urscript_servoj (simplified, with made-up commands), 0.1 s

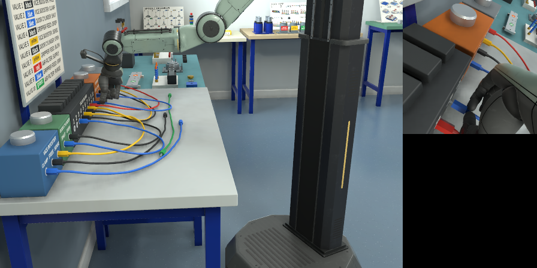R joints 24 38 51 -25 -79 97, 676 -346 895, 28 12 -95, -39 -89 -22, 0, tips 22 43 129, 25 66 131, 8 53 89, -13 49 79. Torso joints 768. Base. Camera 1055 1239 1357, -42 -84 -35, -89 45 -1
servoj([0.4249, 0.6551, 0.8897, -0.4302, -1.3727, 1.6990])
rq_move(255)
set_thumb([0.022, 0.043, 0.129])
set_index([0.025, 0.066, 0.131])
set_middle([0.008, 0.053, 0.089])
set_ring([-0.013, 0.049, 0.079])
set_torso([0.768])
set_base([0.000, 0.000, 0.0000])

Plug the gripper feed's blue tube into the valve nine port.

set_thumb([0.023, 0.049, 0.127])
set_index([0.026, 0.059, 0.129])
set_ring([-0.013, 0.048, 0.079])
set_base([0.000, 0.000, -0.0002])
